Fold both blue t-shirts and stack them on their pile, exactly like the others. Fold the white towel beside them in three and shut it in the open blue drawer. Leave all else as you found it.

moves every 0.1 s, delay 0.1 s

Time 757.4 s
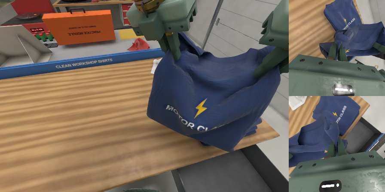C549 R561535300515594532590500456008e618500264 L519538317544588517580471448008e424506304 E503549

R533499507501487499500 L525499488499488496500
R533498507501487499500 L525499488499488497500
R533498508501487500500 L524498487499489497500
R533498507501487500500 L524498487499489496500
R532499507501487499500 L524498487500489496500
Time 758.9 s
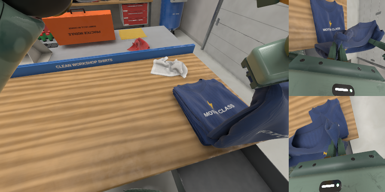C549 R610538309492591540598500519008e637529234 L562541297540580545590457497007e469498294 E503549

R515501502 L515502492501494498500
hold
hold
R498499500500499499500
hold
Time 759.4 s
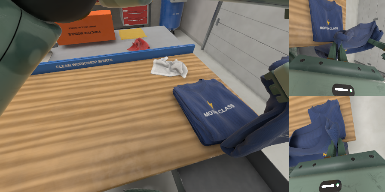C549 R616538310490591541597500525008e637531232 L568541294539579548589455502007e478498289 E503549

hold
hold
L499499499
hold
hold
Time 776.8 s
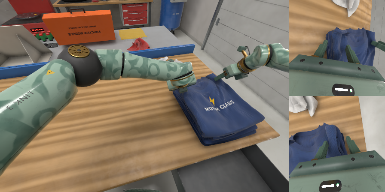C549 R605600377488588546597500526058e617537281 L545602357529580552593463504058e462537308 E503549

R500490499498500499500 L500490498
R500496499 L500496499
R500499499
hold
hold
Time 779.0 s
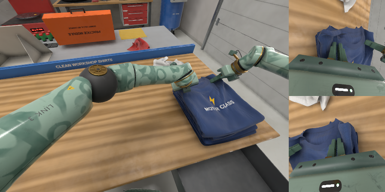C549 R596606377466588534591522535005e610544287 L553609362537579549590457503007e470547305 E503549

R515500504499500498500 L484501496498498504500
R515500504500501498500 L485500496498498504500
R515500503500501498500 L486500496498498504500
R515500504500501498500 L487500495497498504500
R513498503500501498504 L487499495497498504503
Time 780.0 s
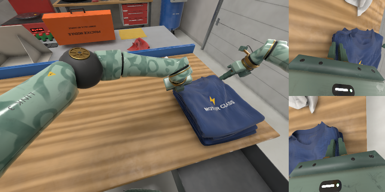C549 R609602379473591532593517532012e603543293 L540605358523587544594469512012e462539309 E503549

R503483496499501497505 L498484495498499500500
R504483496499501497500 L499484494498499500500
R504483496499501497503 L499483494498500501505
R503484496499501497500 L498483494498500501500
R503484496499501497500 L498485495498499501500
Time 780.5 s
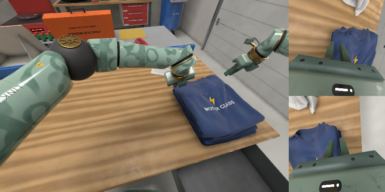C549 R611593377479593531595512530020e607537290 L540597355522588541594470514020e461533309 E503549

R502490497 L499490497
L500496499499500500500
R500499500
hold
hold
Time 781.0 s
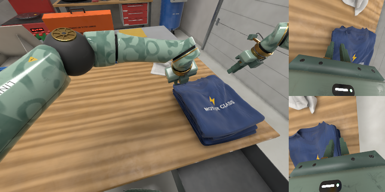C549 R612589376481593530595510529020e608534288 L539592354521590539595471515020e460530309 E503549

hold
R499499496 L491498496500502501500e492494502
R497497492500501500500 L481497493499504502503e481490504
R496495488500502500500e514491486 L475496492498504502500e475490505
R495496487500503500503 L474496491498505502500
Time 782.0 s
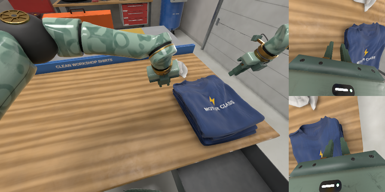C549 R609587368483593532597509524023e619529278 L519590347521592532597477503023e440523311 E503549

R494494482501503500500 L459494487497507504500
R493494481500504500500 L457494486497508504500
R493494480500504500503 L456494486496509505503
R493494480501503500500 L454494485496509505500
R493493480501503500500 L454494485496508505500
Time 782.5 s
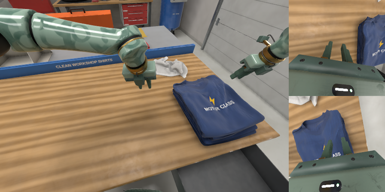C549 R606584358486593535598508517029e626528268 L497587340518595524598484490029e419518307 E503549

R493493479500504500500 L453494485496508505500
R493493479500504500504 L452493485497509505504
R493493480501504500500 L453493485497509504500e463493477
R493493480501504500500 L453493485496508505500e466493476
R493493480500503500500 L454494486496508505500e471493476
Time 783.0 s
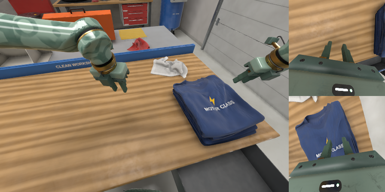C549 R602580347489592538599508510033e631527258 L472583332514598516596490475033e398515297 E503549

R493494480500503500503 L455494486496509505503e472495475
R493494481501503500500 L456494486496508505500
R493494482501503500500 L457494487497508504500
R494494483500503500500 L459494488497508504500
R494495483500503500500 L461494488497507505500
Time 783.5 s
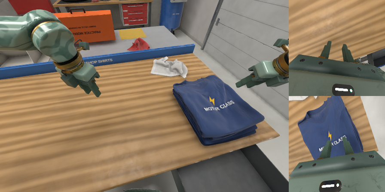C549 R598577337491591540600508504036e634529250 L449580325509599508592495461036e382514283 E503549

R495495484500503500500 L464495489497506505500
R495495486500503500503 L466495490497506504504
R495495487500502500500 L469495491497506503500
R496496488500502500500 L471496492498505503500
R496497489501502499500 L474496493498504503500
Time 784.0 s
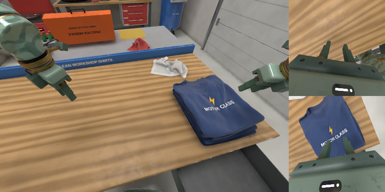C549 R595575329493591541600508499039e635530244 L430578319504600502586498450040e373516271 E503549

R497497490 L478496493498503503500
R498498494500501500500 L487497496499502502500e495506493
hold
L499500500
hold
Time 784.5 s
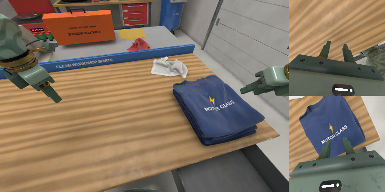C549 R594574325495591542600507496039e636531242 L421576316501600500584499445040e369519265 E503549

B500500501
B500501508
B500502521
B499503537
R499499500 B499504551
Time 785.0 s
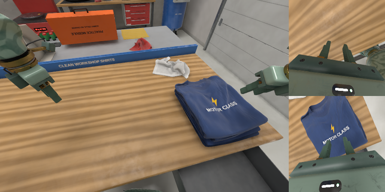C549 R594574325495591542600507496039e636531242 L421576316500600500584500445040e369519265 E503549

B499505561
B499505568
L500500500 B499506571
B499506570
B499505566
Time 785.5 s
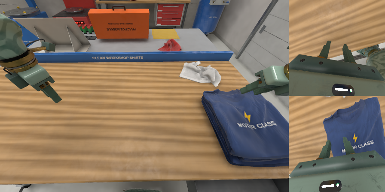C549 R594574325495591542600507496039e636531242 L421576316500600500584500445040e369519265 E503549

B499505559
B500504547
B500503533
B500501518
hold
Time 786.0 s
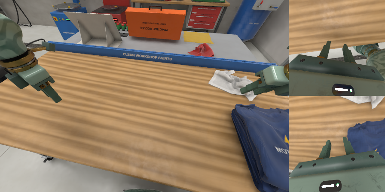C549 R594574325495591542600507496039e636531242 L421576316501600500584500445040e369519265 E503549

hold
hold
hold
hold
hold
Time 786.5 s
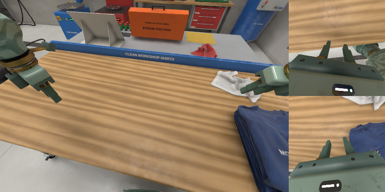C549 R594574325495591542600507496039e636531242 L421576316500600500584500445040e369519265 E503549

hold
E492499
E469496
E440492
E419490
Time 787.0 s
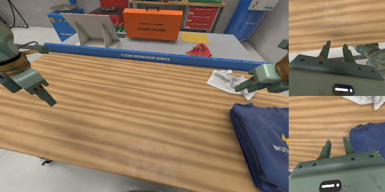C548 R588574331492591541600507503039e635531251 L415576311500600500587500451040e367519256 E499548

E420490
E442493
hold
hold
hold
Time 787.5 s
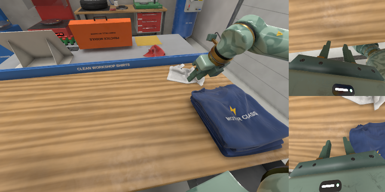C546 R551575354479591537593507535039e622532293 L395577279500600500598500482040e366520212 E480546

hold
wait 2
R508507502500502499500
R516515504499503498497
R519518505499503498500
R519518505499504498500
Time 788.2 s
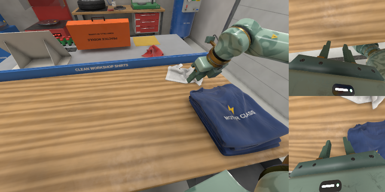C546 R554578355481591536594506533037e622533293 L394577279500600500598500482040e367520211 E480546

R519518505499504498500
R519518504499504498497
R519517505499504498500
R519517505499504497500
R519518505499503497500
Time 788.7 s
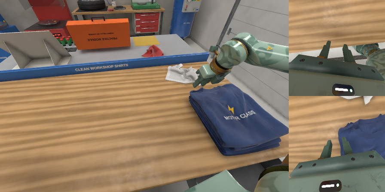C546 R564588358487593535596504526033e624536290 L394577279500600500598500482040e367520211 E480546

R519518505499503498497
R518517504499504498500
R517517504499504498500
R511519504
R504521504
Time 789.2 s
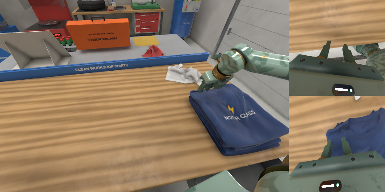C546 R574597361493594534598500520030e625538289 L394577279500600500598500482040e367520211 E480546

R500521504
R500519506
R498513513
R496505521501500500500
R495501526502500500500e487492520
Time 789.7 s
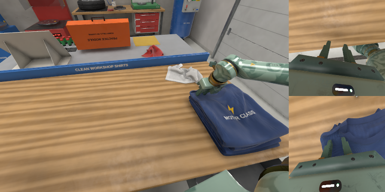C546 R574608365493594533598500520030e622538293 L394577279500600500598500482040e367520211 E480546

R495501526502500500500e485493520
R495500526502501500500
R496501523502500501500
R497500515
R499500505501500500500
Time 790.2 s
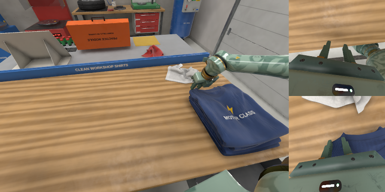C546 R572609379493593536598500519030e615536303 L394577279500600500598500482040e367520211 E480546

hold
hold
hold
hold
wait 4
R492495510504500500503
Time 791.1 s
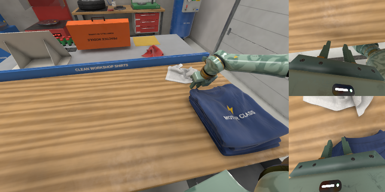C546 R571609380493593537598500519030e614536304 L394577279500600500598500482040e367520211 E480546

R484492521508500500507
R481491526509500500500
R481491526510500501503
R481489526510501501500
R481491525509501501500
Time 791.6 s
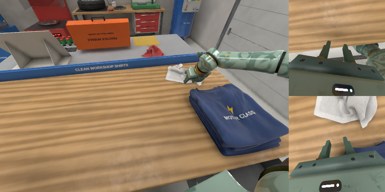C546 R564605390492587548598498519040e609536309 L394577279500600500598500482040e367520211 E480546

R481500526508500500500
R481510526506500500503e477505517
R482515526505500501500e474507518
R482516526505500501500
R481515526506500501500
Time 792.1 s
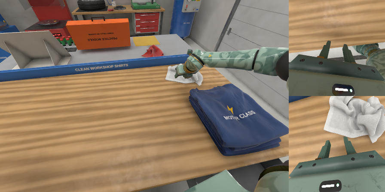C546 R554607405492581559598497518043e598538317 L394577279500600500598500482040e367520211 E480546

R481515527506500500503
R482515527505500500500
R483513524504500501500
R490508514503500501500
R497503505
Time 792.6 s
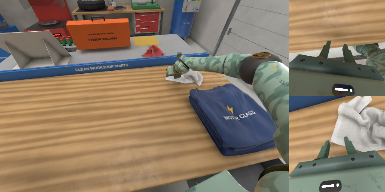C546 R544615419491575565598497518046e582547325 L394577279500600500598500482040e367520211 E480546

hold
hold
R500503501
R499508503
R498510503
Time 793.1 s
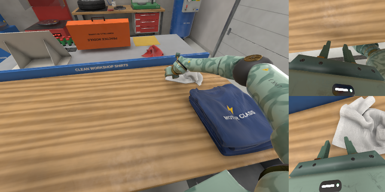C546 R543616421491574566598497518046e579548325 L394577279500600500598500482040e367520211 E480546

R498509503
R498509503501500499500
R498508503
R498505502500499500500
hold
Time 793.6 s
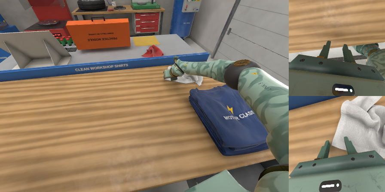C546 R541622423491574567598496518046e574553326 L394577279500600500598500482040e367520211 E480546

hold
hold
hold
R501501500
hold
R500501499
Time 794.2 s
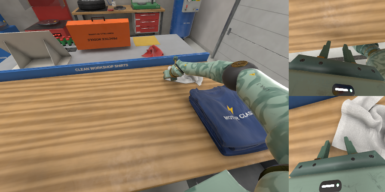C546 R541623423491574566598496518046e574553326 L394577279500600500598500482040e367520211 E480546

R499501499
hold
R500501500
hold
hold
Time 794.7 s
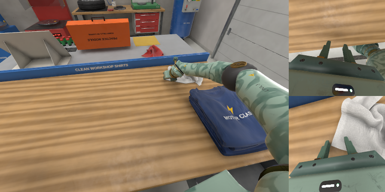C546 R541623423491574566598496518046e574554326 L394577279500600500598500482040e367520211 E480546

hold
R500501500
hold
R500501499
R501502499
hold
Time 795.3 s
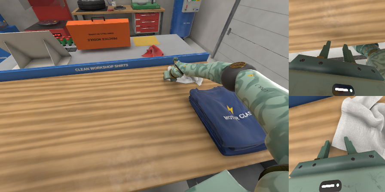C546 R541624423491574566598496518046e573554326 L394577279500600500598500482040e367520211 E480546

hold
R500502500
hold
hold
hold
R501502499500500500490
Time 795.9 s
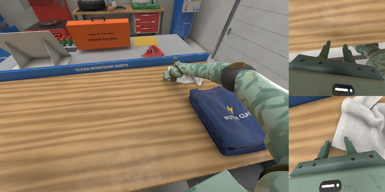C546 R541624423491574567598496518046e573554326 L394577279500600500598500482040e367520211 E480546

R501502499500500500490
hold
R499503499499500501503
R499502499499500501496
hold
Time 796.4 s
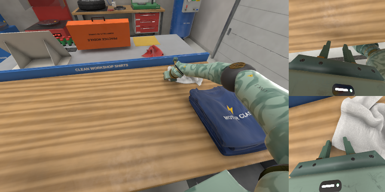C546 R541624423491574567598496518035e573554326 L394577279500600500598500482040e367520211 E480546

R500503500
hold
R500502499500500500492
hold
hold
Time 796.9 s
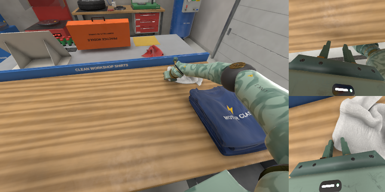C546 R542624423491574567598496518025e573554326 L394577279500600500598500482040e367520211 E480546

hold
R499503499499500500493
hold
hold
R500502499
R500502499499500501494
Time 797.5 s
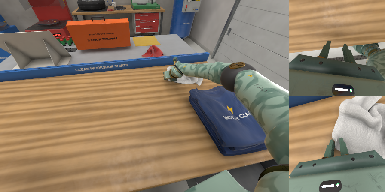C546 R541624423491574567598495518018e573554326 L394577279500600500598500482040e367520211 E480546

hold
hold
hold
R499503499500500500495
hold
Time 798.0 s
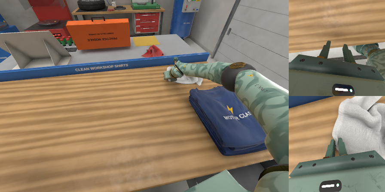C546 R542624423491574567598496518012e573554326 L394577279500600500598500482040e367520211 E480546

hold
R499502499
hold
hold
R500503499
hold
R500502499
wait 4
R499503499
hold
hold
hold
R500502499
hold
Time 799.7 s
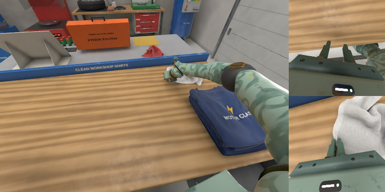C546 R541624423491574567598496518006e573554326 L394577279500600500598500482040e367520211 E480546

hold
R500503499
hold
hold
hold
R500502499
hold
hold
hold
R500503499
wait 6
R500502499
hold
R500503499
hold
hold
hold
hold
hold
R500502499
hold
R500503499
hold
hold
hold
hold
hold
R500502499
hold
hold
R500503499
hold
hold
hold
R500502499
hold
hold
R498494498
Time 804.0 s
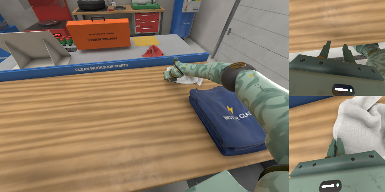C546 R542624423491574567598496518006e573554326 L394577279500600500598500482040e367520211 E480546

R496488496
R496484496499500500500
R496482495
R496482496
R496483496
